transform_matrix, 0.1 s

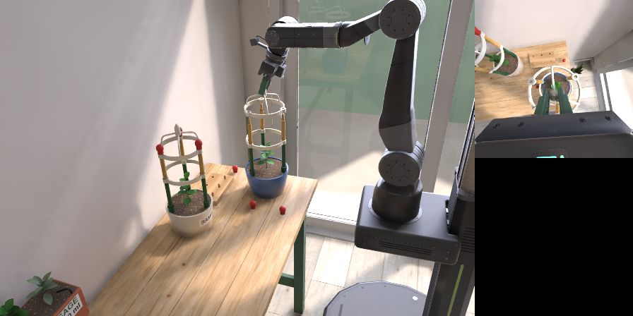R 535 -132 425, 36 -3 -93, -10 -100 0, 16. Base. Camera 110 1185 988, 33 -79 -52, -94 -34 -7
matrix: 0.926 -0.096 0.364 0.535 -0.091 -0.995 -0.031 -0.132 0.365 -0.005 -0.931 0.425; gripper: 0.016
base: 0.000 0.000 0.000

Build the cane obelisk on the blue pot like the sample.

matrix: 0.926 -0.096 0.364 0.536 -0.092 -0.995 -0.031 -0.133 0.365 -0.005 -0.931 0.422; gripper: 0.000
